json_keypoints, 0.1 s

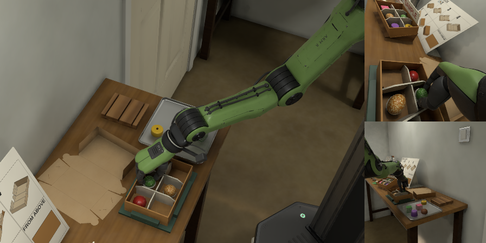R 604 -285 852, -2 -11 -99, 99 -16 0, 13, tips 15 26 125, 15 65 126, 6 44 68, -10 41 60. Base. Camera 1089 436 2074, -42 -52 -75, -83 54 8
{"arm": {"points": [606.2, -271.9, 971.6, 587.9, -282.5, 852.3, 620.3, -287.9, 852.4], "thumb": [14.8, 26.4, 125.0], "index": [15.0, 64.8, 126.0], "middle": [6.4, 43.6, 67.7], "ring": [-10.0, 41.5, 60.0]}, "base": [0.0, 0.0, 0.000]}

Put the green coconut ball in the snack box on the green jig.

{"arm": {"points": [606.2, -271.3, 964.3, 594.4, -283.0, 845.0, 614.1, -286.3, 845.1], "thumb": [15.8, 34.5, 123.0], "index": [15.9, 57.3, 124.2], "middle": [6.3, 43.6, 67.6]}}
